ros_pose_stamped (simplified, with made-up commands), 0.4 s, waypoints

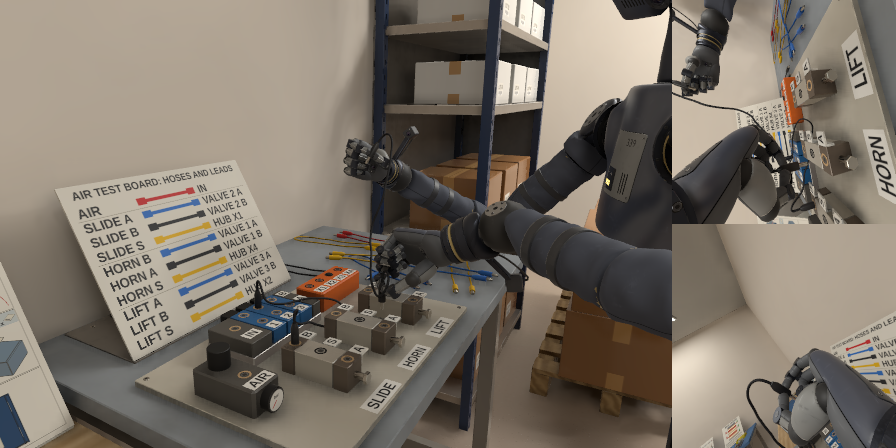R 562 -4 1137, -26 96 6, 87 21 44, 0, tips 17 36 105, 19 56 108, 6 45 63, -10 43 56, -22 42 51. L 524 209 951, 74 32 -59, -43 90 -5, 0, tips 17 -35 107, 18 -55 109, 7 -45 63, -10 -43 56, -22 -42 51. Base. Camera 448 938 1251, 18 -95 -25, -98 -19 0
right_pose: {position: {x: 0.5625, y: -0.0043, z: 1.1373}, orientation: {x: -0.283, y: -0.624, z: -0.562, w: 0.464}}
right_gripper: {position: 0.0000}
right_thumb: {thumb_x: 0.0174, thumb_y: 0.0356, thumb_z: 0.1052}
right_index: {index_x: 0.0188, index_y: 0.0556, index_z: 0.1076}
right_middle: {middle_x: 0.0062, middle_y: 0.0451, middle_z: 0.0627}
right_ring: {ring_x: -0.0101, ring_y: 0.0431, ring_z: 0.0558}
right_little: {little_x: -0.0221, little_y: 0.0417, little_z: 0.0508}
left_pose: {position: {x: 0.5236, y: 0.2090, z: 0.9507}, orientation: {x: -0.205, y: 0.868, z: 0.079, w: 0.446}}
left_gripper: {position: 0.0004}
left_thumb: {thumb_x: 0.0173, thumb_y: -0.0348, thumb_z: 0.1067}
left_index: {index_x: 0.0185, index_y: -0.0555, index_z: 0.1088}
left_middle: {middle_x: 0.0069, middle_y: -0.0450, middle_z: 0.0632}
left_ring: {ring_x: -0.0101, ring_y: -0.0427, ring_z: 0.0560}
left_little: {little_x: -0.0218, little_y: -0.0417, little_z: 0.0510}
base: {forward: 0.0000, left: 0.0000, turn_left: 0.000}

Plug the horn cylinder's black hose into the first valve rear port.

right_pose: {position: {x: 0.5623, y: -0.0041, z: 1.1368}, orientation: {x: -0.284, y: -0.624, z: -0.561, w: 0.464}}
right_gripper: {position: 0.0005}
right_thumb: {thumb_x: 0.0206, thumb_y: 0.0549, thumb_z: 0.0940}
right_index: {index_x: 0.0227, index_y: 0.0369, index_z: 0.0948}
right_middle: {middle_x: 0.0063, middle_y: 0.0444, middle_z: 0.0625}
right_ring: {ring_x: -0.0102, ring_y: 0.0433, ring_z: 0.0557}
right_little: {little_x: -0.0214, little_y: 0.0417, little_z: 0.0515}
left_pose: {position: {x: 0.5197, y: 0.2107, z: 0.9335}, orientation: {x: -0.204, y: 0.868, z: 0.080, w: 0.446}}
left_gripper: {position: 0.0000}
left_thumb: {thumb_x: 0.0204, thumb_y: -0.0568, thumb_z: 0.0925}
left_index: {index_x: 0.0237, index_y: -0.0347, index_z: 0.0936}
left_middle: {middle_x: 0.0069, middle_y: -0.0450, middle_z: 0.0631}
left_ring: {ring_x: -0.0102, ring_y: -0.0429, ring_z: 0.0557}
left_little: {little_x: -0.0212, little_y: -0.0409, little_z: 0.0516}
base: {forward: 0.0000, left: -0.0001, turn_left: 0.001}
